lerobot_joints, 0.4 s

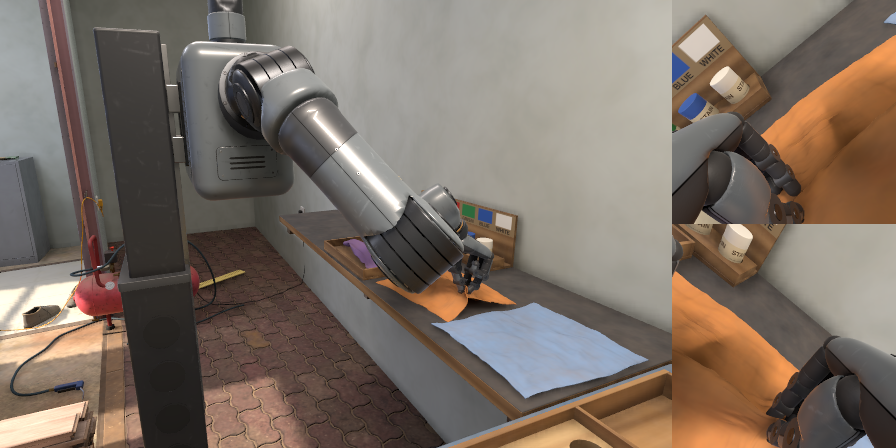R joints 21 49 -57 116 9 -69 71, 511 -133 851, -1 0 -100, 100 0 -1, 0, tips 16 34 123, 24 48 124, 6 47 123, -14 43 56. L joints 63 44 -103 107 16 -62 109, 522 45 817, 0 -1 -100, -100 0 0, 11, tips 17 -31 124, 24 -52 125, 6 -64 124, -13 -40 67. Torso joints 711. Base. Camera -77 -822 1218, 36 90 -25, 93 -38 -1
{"right_j1.pos": 21.3, "right_j2.pos": 49.0, "right_j3.pos": -57.1, "right_j4.pos": 116.3, "right_j5.pos": 8.7, "right_j6.pos": -69.0, "right_j7.pos": 70.9, "right_grip.pos": 0, "right_thumb_x.pos": 16.1, "right_thumb_y.pos": 34.5, "right_thumb_z.pos": 122.5, "right_index_x.pos": 23.6, "right_index_y.pos": 48.1, "right_index_z.pos": 124.2, "right_middle_x.pos": 5.6, "right_middle_y.pos": 46.5, "right_middle_z.pos": 122.9, "right_ring_x.pos": -13.5, "right_ring_y.pos": 42.6, "right_ring_z.pos": 56.1, "left_j1.pos": 62.8, "left_j2.pos": 44.5, "left_j3.pos": -102.9, "left_j4.pos": 106.5, "left_j5.pos": 16.4, "left_j6.pos": -61.5, "left_j7.pos": 109.3, "left_grip.pos": 11, "left_thumb_x.pos": 16.7, "left_thumb_y.pos": -30.7, "left_thumb_z.pos": 123.6, "left_index_x.pos": 23.9, "left_index_y.pos": -51.6, "left_index_z.pos": 124.8, "left_middle_x.pos": 5.6, "left_middle_y.pos": -63.9, "left_middle_z.pos": 124.4, "left_ring_x.pos": -13.1, "left_ring_y.pos": -40.0, "left_ring_z.pos": 66.8, "t1.pos": 711.3, "forward.pos": 0.0, "left.pos": 0.0, "turn_left.pos": 0.0}

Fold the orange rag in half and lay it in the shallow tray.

{"right_j1.pos": 21.4, "right_j2.pos": 48.9, "right_j3.pos": -57.1, "right_j4.pos": 116.2, "right_j5.pos": 8.8, "right_j6.pos": -69.0, "right_j7.pos": 70.9, "right_grip.pos": 0, "right_thumb_x.pos": 21.0, "right_thumb_y.pos": 65.9, "right_thumb_z.pos": 108.4, "right_index_x.pos": 22.5, "right_index_y.pos": 29.8, "right_index_z.pos": 115.1, "right_middle_x.pos": 5.6, "right_middle_y.pos": 33.5, "right_middle_z.pos": 114.6, "right_ring_x.pos": -13.4, "right_ring_y.pos": 42.6, "right_ring_z.pos": 56.0, "left_j1.pos": 62.8, "left_j2.pos": 44.4, "left_j3.pos": -103.0, "left_j4.pos": 106.3, "left_j5.pos": 16.5, "left_j6.pos": -61.4, "left_j7.pos": 109.2, "left_grip.pos": 0, "left_thumb_x.pos": 16.5, "left_thumb_y.pos": -38.4, "left_thumb_z.pos": 123.9, "left_index_x.pos": 23.3, "left_index_y.pos": -48.5, "left_index_z.pos": 123.7, "left_middle_x.pos": 5.6, "left_middle_y.pos": -55.8, "left_middle_z.pos": 124.5, "left_ring_x.pos": -13.1, "left_ring_y.pos": -40.0, "left_ring_z.pos": 66.9, "t1.pos": 711.3, "forward.pos": 0.0, "left.pos": 0.0, "turn_left.pos": 0.0}
